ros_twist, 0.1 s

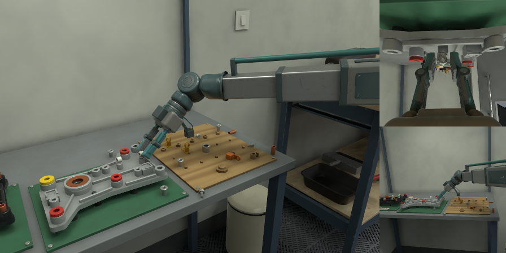R 607 -580 71, 72 1 -69, -1 100 -1, 25. Base. Camera 916 139 464, -50 -78 -38, -84 55 -1

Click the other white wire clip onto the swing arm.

twist: {linear: {x: 0.022, y: 0.000, z: 0.078}, angular: {x: 0.03, y: 0.89, z: 0.00}}
gripper: {position: 0.025}
cmd_vel: {linear: {x: 0.000, y: 0.000}, angular: {z: 0.00}}
